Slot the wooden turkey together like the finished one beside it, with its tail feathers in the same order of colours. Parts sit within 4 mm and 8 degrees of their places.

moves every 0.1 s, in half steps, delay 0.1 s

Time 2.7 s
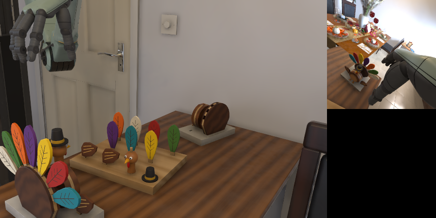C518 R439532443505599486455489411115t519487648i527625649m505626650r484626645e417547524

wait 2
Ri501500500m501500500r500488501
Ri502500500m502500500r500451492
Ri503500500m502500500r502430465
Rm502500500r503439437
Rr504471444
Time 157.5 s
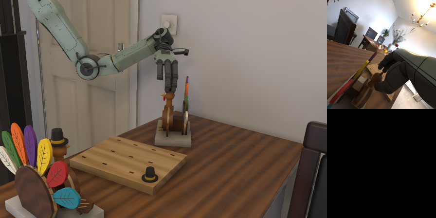C518 R514573532501592461506461408044t519524649i531588650m508588650r486548579e429568587

R497438470501488506500
R497454440501480510500
R498474426499476510500
R497492422499476508500
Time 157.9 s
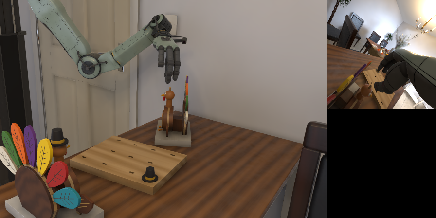C518 R514561524500592461518462410044t519524649i531588650m508588650r486548579e432565583

R497510416499476508500
R496524408497472510500
R492536402497470510500
R488544401497468510500
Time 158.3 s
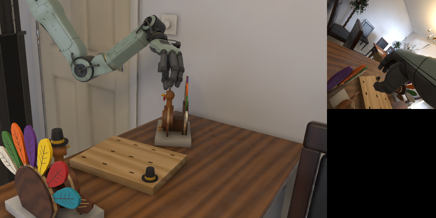C518 R514564504501592460539463416044t519524649i531588650m508588650r486548579e428567574

R486546401497466512500
R484548403497466512500
R482550405499466510500
R480550407499466510500
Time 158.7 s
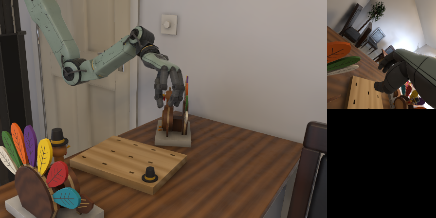C518 R511573482502591459563467429044t519525649i531588650m508588650r486548579e421568564

R476548410499466510500
R477548416499466508500
R477544422497468508500
R478542426497470508500
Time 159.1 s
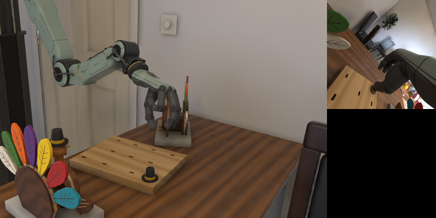C518 R506584463505591459581473449044t519525649i531588650m508588650r486548579e416567553

R478542430499472508500
R479542436499472508500
R481540445499474506500
R484538455499478506500
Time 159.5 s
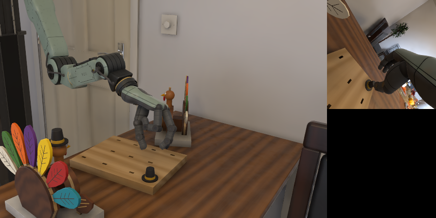C518 R502592447507591458592478468044t519525649i531588650m508588650r486548579e414563543

R492534471498484504500
R497528484
R499516494500498500500
hold
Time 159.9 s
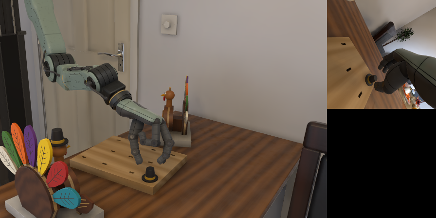C518 R500599442509591459595480477044t519525649i531588650m508588650r486548579e413559536

hold
R500516500t500502500i500499500m500498500
R500532498t500505500i500495500m500495500
R502534496m500495500
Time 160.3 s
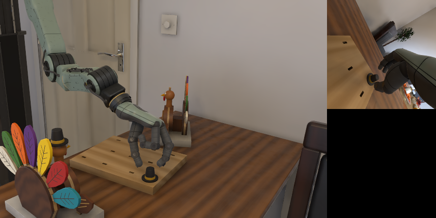C518 R500602441509591459595480478042t519525649i531587650m508587650r486548579e413559536

R502528496t500504500i500495500m500495500
R500516498t500504500i499495500m500495500
Ri500495500m500495500
Rt500504500i500495500m500495500
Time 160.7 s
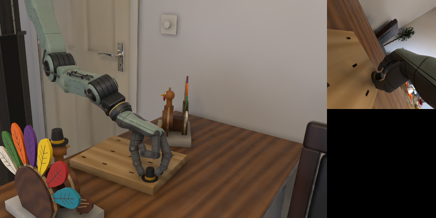C518 R501607441509591459595480477030t519531649i531581650m508580650r486548579e414558536

R500500500t500504500i500495500m500495500
Rt500504500i500495500m500495500
Rt500504500i500495500m500495500
Rt500504500i500495500m500495500
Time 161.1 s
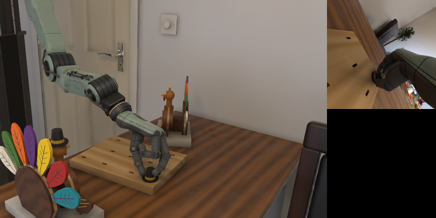C518 R501607441509591459595480477020t520535649i531575650m508574650r486548579e414558536

Rt500501500i500499500m500499500
Rt501508498i499497499m500497498r500500499
Rt501515496i499494498m500494497r500500496
Rt502520494i498492497m500491496
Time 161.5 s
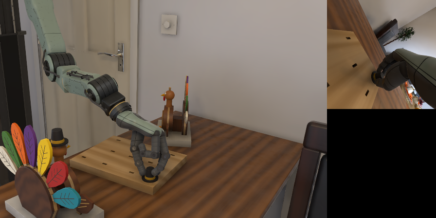C518 R501607441509591459595480477018t520536649i531573650m508573650r486548579e414558535

Ri498491497r500500496
R500498500t502519494i498490497m499490496r500500497
R500486500r500500497
R500470502r500501497
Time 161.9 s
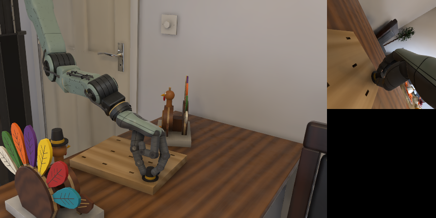C518 R501606441509591459595480477016t520537648i531573650m508572650r486549574e414558535

R503458516r500501497
R505454536
R509456559500502500500r500501497
R515458579500504500500
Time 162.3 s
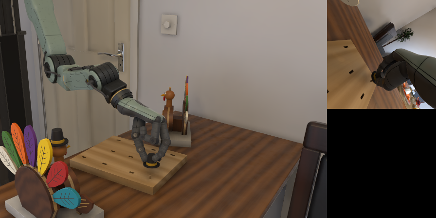C518 R501597446509590458595480477015t520538648i531573650m508571650r486550571e413560538

R516458589
R516458591500502500500r500501498
R516458591500504500500
R516458593
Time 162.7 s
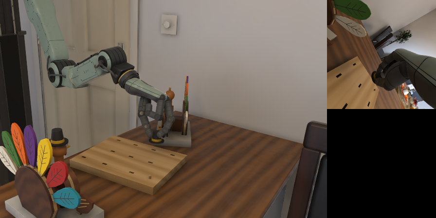C518 R504589463509590458595479475015t520538648i531573650m508571650r486550568e412567549

R516458593502502502500
R516458591502502502500
R516458591500502500500
R516458591500504500500
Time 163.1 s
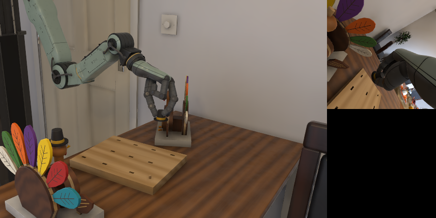C518 R507578486508590458594479473015t520538648i531573650m508571650r486551567e412571559

R516458593
R518458593500502500500
R518458591500502500500
R516458591502504502500
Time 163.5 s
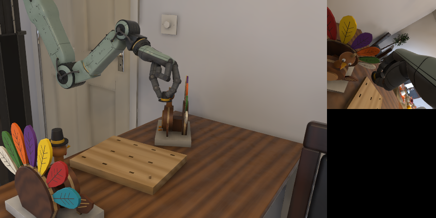C518 R510569506507590457593479471015t520538648i531573650m508571650r486551567e414573567

R516458589
R515462585500502500500
R514476573500502500500
R511492559
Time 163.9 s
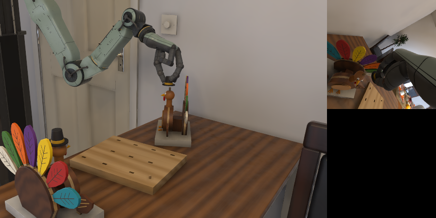C518 R513560525506590457593479469015t520538648i531573650m508571650r486551567e419572574

R507510536
R503522514
R500516502
hold
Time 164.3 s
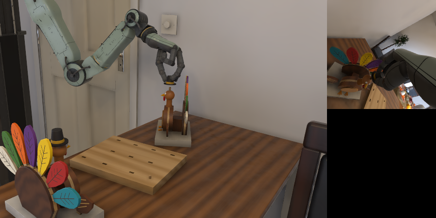C518 R514563532506590457593479468015t520538648i531573650m508571650r486551567e419572578

Rt501518494i498489496m500492497r500501500
hold
hold
R500500498504500498500
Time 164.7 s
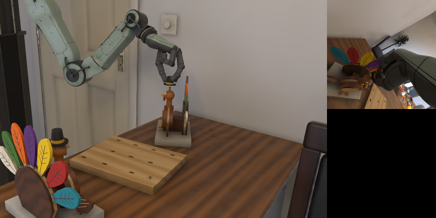C518 R514563532506590457593479469015t519537648i531572650m508571650r486552567e419573578

R500502498508500497500
R500504498508500497500
R500502498506500498500
R500504498
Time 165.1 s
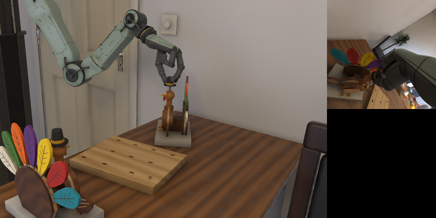C518 R514564531507592462592479468015t519537648i531572650m508572650r486552567e418573577

R500506500
R500506500
R500506500
R500506500
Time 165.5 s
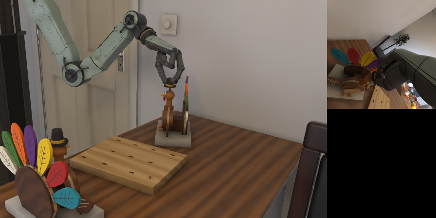C518 R514565531508592462592479467015t519537648i531572650m508572650r486552567e418573577

R500506500
R500508500
R500508500
R500508500
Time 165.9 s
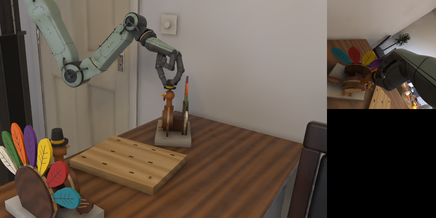C518 R514566531508592462592479467015t519537648i531572650m508572650r486552567e417573577

R500508500
R500510500
R500508500
R500506500
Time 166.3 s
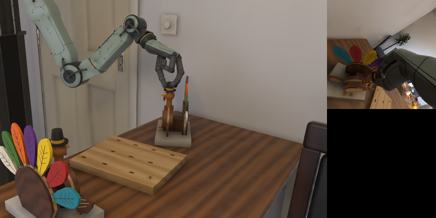C518 R514568531508592462592479467015t519537648i531572650m508572650r486552567e416574577

R500504500
R500504500
R500506500
hold
R500506500502500502500
Rt503518495
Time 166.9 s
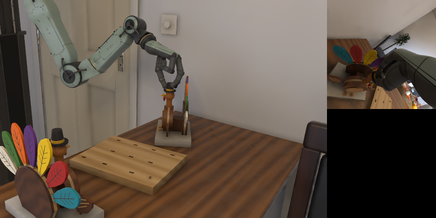C518 R514569531508592462592479468015t519538648i531572650m508572650r486552567e415574578

R500506500
Rt503514497i499492498m500494498
R500504500t501505499i500497499m500498499
R500502500t500500499i500501500m500501500
Rt500499500
R500500500i499501500m500501500
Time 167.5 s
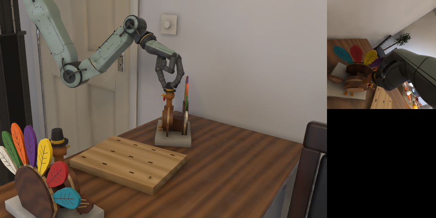C518 R514569531507593463592479467017t519537648i531573650m508572650r486552567e416574577

Rt500499500
Rt500498500i500503500m500503500
Rt500494500i500508500m500509500r500498503
Rt501494500r500497507
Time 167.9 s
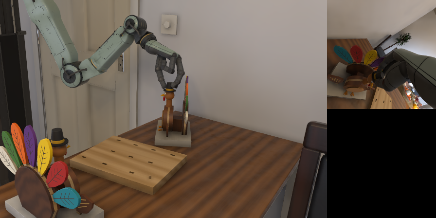C518 R514569532507593463592480467021t518534648i530575650m508574650r486552567e416574577

Rt501497500i500504500m500505500r500497508
R500498500t501501500r500498508
R500488502t500501500i500501500m500501500r500499506
R498474504i500501500r500500504
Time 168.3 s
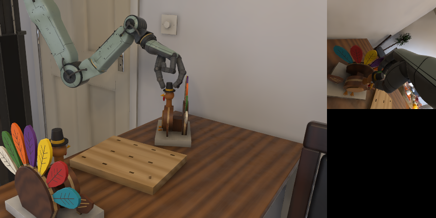C518 R514569531507593463592480467033t519530648i531582650m508582650r486548576e416574577

R495458506t500499500
R487446509
R477438512
R469434515
